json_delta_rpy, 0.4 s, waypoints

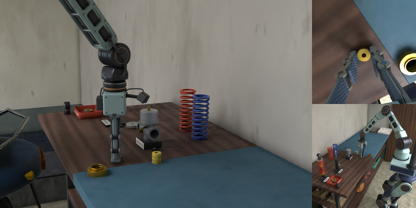R 492 -92 25, 1 0 -100, -33 -94 0, 27. Base. Camera 173 -1177 441, 37 90 -24, 93 -37 1

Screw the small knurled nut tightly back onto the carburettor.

{"arm": {"position": {"x": 1.8, "y": 0.3, "z": 20.5}, "rotation": {"roll": 0.0, "pitch": 0.0, "yaw": 1.0}, "grip": 0.00}}
